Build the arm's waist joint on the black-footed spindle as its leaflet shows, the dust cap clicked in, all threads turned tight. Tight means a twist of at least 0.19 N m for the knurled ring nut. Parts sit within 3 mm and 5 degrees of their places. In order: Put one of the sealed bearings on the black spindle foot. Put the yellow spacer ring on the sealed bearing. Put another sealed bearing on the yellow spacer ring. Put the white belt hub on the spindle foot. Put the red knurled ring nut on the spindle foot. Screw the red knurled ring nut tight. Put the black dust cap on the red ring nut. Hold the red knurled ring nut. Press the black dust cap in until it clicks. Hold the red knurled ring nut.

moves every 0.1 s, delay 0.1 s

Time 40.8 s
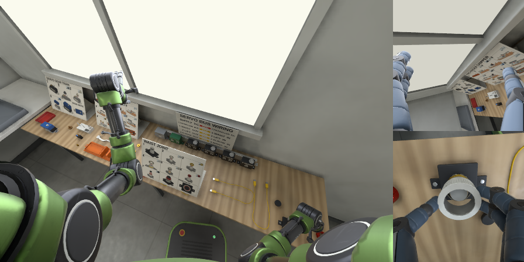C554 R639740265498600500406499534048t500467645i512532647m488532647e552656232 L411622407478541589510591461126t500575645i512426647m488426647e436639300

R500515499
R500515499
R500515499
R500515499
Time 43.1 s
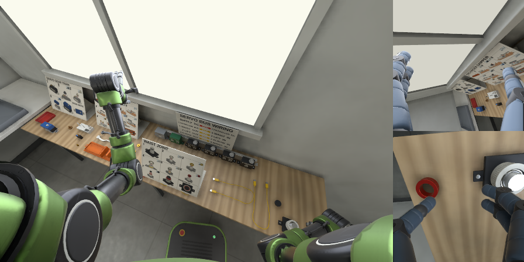C554 R665738257498600500407498535066t500458645i512541647m488541647e568655239 L411622407478541589510591461126t500575645i512426647m488426647e436639300

R538521487
R522522492500501499500
R509516496
hold
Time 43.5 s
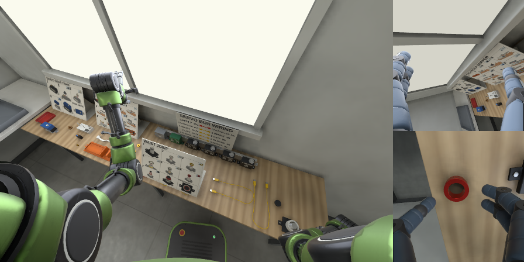C554 R677746253498600500407498536066t500458645i512541647m488541647e585652242 L411622407478541589510591461126t500575645i512426647m488426647e436639300

hold
hold
hold
hold
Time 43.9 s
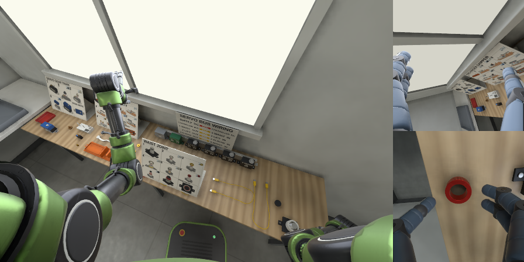C554 R678747253499600500407499537066t500458645i512541647m488541646e588651242 L411622407478541589510591461126t500575645i512426647m488426647e436639300

R500506500500502500500t500501500i500499500m500499500
R501512500500504500500t500509499i500493499m500493499
R501517500500505500500t500504500i500497500m500497500
R501517500500505500500t500508500i500494500m500494500
R500516499500504500500t500518497i500486498m500486498
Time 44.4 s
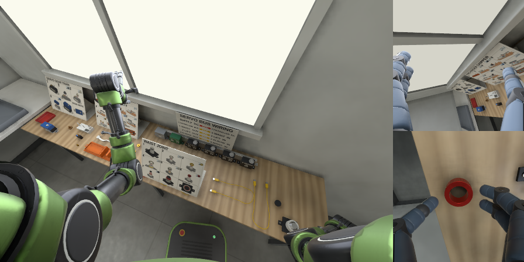C554 R678750253499600500408499540057t500463645i512537646m488537646e591650243 L411622407478541589510591461126t500575645i512426647m488426647e436639300

R500513499500504500500t500499500i500499500m500499500
R499508499500503500500t500495501
Rt500489502i500507501m500507501
Rt500495501i500504501m500504501
